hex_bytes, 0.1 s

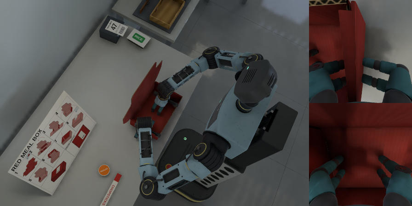R 206 1578 626, 0 100 0, -50 0 -87, 78, tips 19 -46 131, 19 48 131, -19 49 131, -19 -46 131. L 120 1577 475, 8 99 14, -49 16 -86, 8, tips 19 10 105, 19 -14 107, -19 -15 107, -19 8 103. Base. Camera 1594, 10 92 37, 99 -11 0

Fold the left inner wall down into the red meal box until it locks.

8057FF7FD8008008006F28008008008007F28008007F28008008008008028057FE800800800FFF800800800800800800800800800800800800800800800
